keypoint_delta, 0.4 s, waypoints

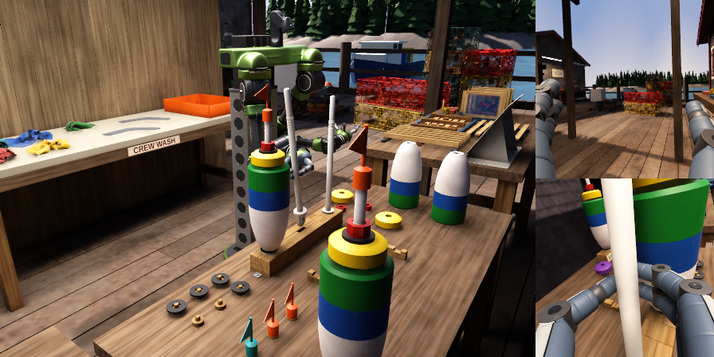R 91 442 1281, -12 16 -98, -99 10 14, 13, tips 0 -13 143, 12 17 146, -12 17 146. L 434 494 2278, 23 -38 90, 97 12 -19, 126, tips 0 75 145, 12 -74 147, -12 -74 147. Base. Camera 726, 0 34 94, 100 1 0

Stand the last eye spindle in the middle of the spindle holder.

R510509499473498501497495500t500522489i500476489m500478490 L500500501501502498501499499 B500500500
